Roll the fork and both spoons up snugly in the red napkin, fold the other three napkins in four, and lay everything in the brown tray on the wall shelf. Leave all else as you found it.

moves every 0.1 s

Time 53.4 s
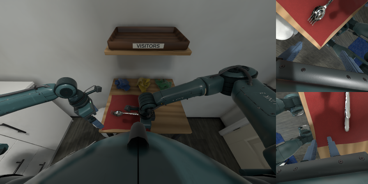C548 R507627298500600500501500600031e579551303 L449613301522597493548483414110e371553264 E500548

L517505496505521504500e512492526
L514504496505520505500e512489525
L510504497504518506500e512490523
L507504498504516506500e512488521
L504503498504514506500e511487518
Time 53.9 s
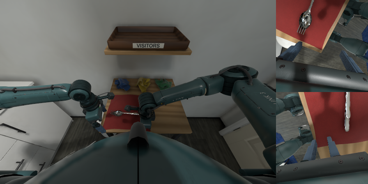C548 R507627298500600500501500600031e579551303 L455615299510599496518494402110e378548277 E500548

L501502499503512505500e509486514
L500502499503511505500
L499502500502509505500e506490510
L498501500502508504500
L498500501502505503500e505491506
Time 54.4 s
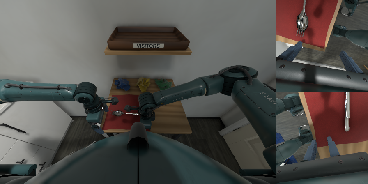C548 R507627298500600500501500600031e579551303 L454616299501600500501500400110e382542283 E500548

L499501500501503502500
L500500500
hold
hold
L501504500500500500484
L502508499500500500468
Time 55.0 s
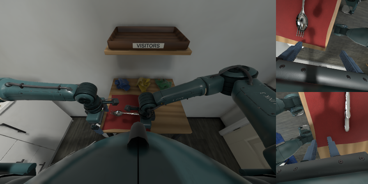C548 R507627298500600500501500600031e579551303 L454616299500600500499500400107e383541284 E500548

L503511499
L503512499500500500464
L503513500
L503513499500500500466
L503512499
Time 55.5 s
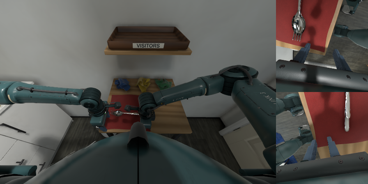C548 R507627298500600500501500600031e579551303 L456622299500600500499500400062e385545286 E500548

L503511499500500500468
L503509500
L502507500
L501504500
hold
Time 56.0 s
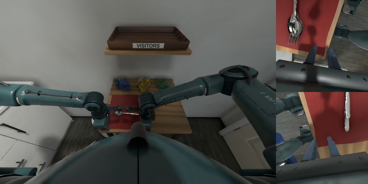C548 R507627298500600500501500600031e579551303 L457627298500600500499500400030e386547287 E500548

hold
R500503500 L500503501
R500506500500500500497 L500506502
R500508499 L500508503
R500508499 L500508503
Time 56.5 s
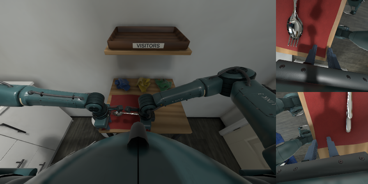C548 R507629297500600500501500600028e578552303 L457629299500600500499500400030e387548287 E500548

R500508500 L500508503
R500508500 L500508502
R500507500 L500507501
R500506500 L500506500
R500505500 L500505500
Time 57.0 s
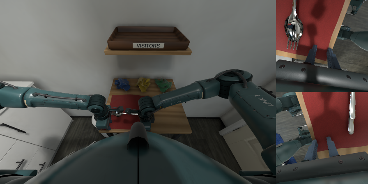C548 R507633297500600500501500600028e578555303 L457633300500600500499500400030e388550288 E500548

R500504500 L500504500
hold
hold
hold
L500501501
R500502500500500500497 L500501501500500500495
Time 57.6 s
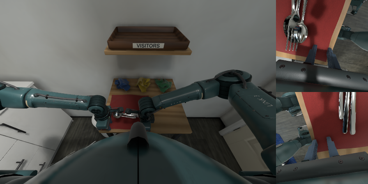C548 R507634298500600500501500600028e578555303 L457634300500600500499500400030e388551288 E500548

hold
R500502501
hold
R500502501500500500497
R500502501500500500490
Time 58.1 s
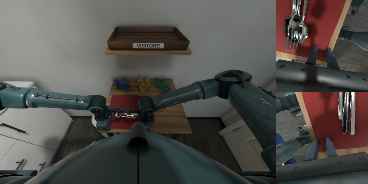C548 R507634298500600500501500600022e578555303 L457634300500600500499500400025e388551288 E500548

hold
R501502500500500500509
hold
hold
hold
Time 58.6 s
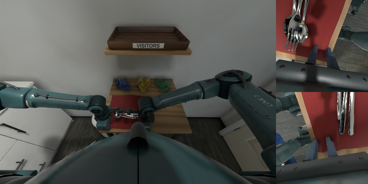C548 R507634298500600500501500600024e578555303 L457634300500600500499500400025e388551288 E500548

hold
hold
hold
hold
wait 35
R500502500500500500497 L500501501500500500496
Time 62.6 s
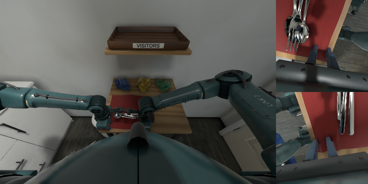C548 R507634298500600500501500600024e578555303 L457634300500600500499500400025e388551288 E500548

hold
R500502501500500500497 L500501502500500500495
R500502503 L500501503500500500497
R500502504500500500496 L500501503500500500495
R501502504 L500501503
